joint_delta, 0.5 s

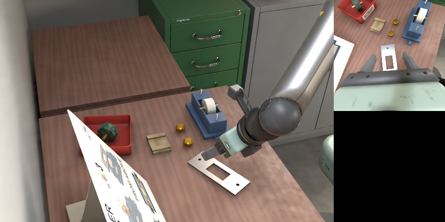R joints 21 14 42 123 -59 59 -59, 479 -12 80, 27 -56 -79, -90 -43 0, 76. Torso joints 362. Camera 806 679 774, -22 -76 -61, -96 28 0

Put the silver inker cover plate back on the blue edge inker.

R473539486527435475564500
